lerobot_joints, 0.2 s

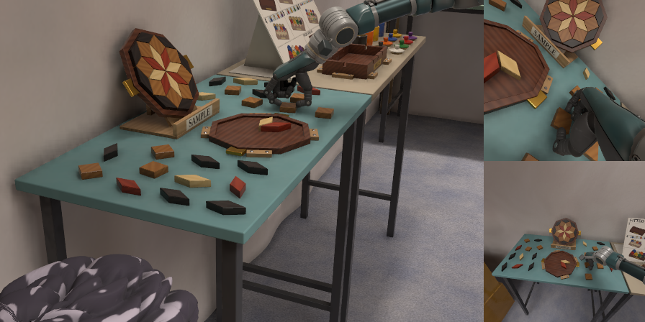R joints 82 54 -99 91 61 -42 40, 629 -226 6, 0 0 -100, 98 19 0, 20, tips 17 21 107, 17 69 108, 6 44 74, -10 41 66, -22 39 59. Torso joints 646. Base. Camera 157 1147 479, 36 -85 -39, -92 -40 1
{"j1.pos": 81.8, "j2.pos": 54.5, "j3.pos": -99.4, "j4.pos": 91.0, "j5.pos": 60.9, "j6.pos": -42.3, "j7.pos": 39.6, "grip.pos": 21, "thumb_x.pos": 16.6, "thumb_y.pos": 21.0, "thumb_z.pos": 106.9, "index_x.pos": 17.0, "index_y.pos": 68.9, "index_z.pos": 107.9, "middle_x.pos": 6.4, "middle_y.pos": 43.9, "middle_z.pos": 73.8, "ring_x.pos": -10.2, "ring_y.pos": 40.6, "ring_z.pos": 65.6, "little_x.pos": -21.7, "little_y.pos": 39.3, "little_z.pos": 59.1, "t1.pos": 646.4, "forward.pos": 0.0, "left.pos": 0.0, "turn_left.pos": 0.0}

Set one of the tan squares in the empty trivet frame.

{"j1.pos": 81.8, "j2.pos": 54.5, "j3.pos": -99.4, "j4.pos": 91.0, "j5.pos": 60.9, "j6.pos": -42.3, "j7.pos": 39.6, "grip.pos": 5, "thumb_x.pos": 16.6, "thumb_y.pos": 26.0, "thumb_z.pos": 104.9, "index_x.pos": 18.0, "index_y.pos": 63.9, "index_z.pos": 105.9, "middle_x.pos": 6.4, "middle_y.pos": 43.9, "middle_z.pos": 70.8, "ring_x.pos": -10.2, "ring_y.pos": 40.6, "ring_z.pos": 62.6, "little_x.pos": -20.7, "little_y.pos": 39.3, "little_z.pos": 56.2, "t1.pos": 646.4, "forward.pos": 0.0, "left.pos": 0.0, "turn_left.pos": 0.0}
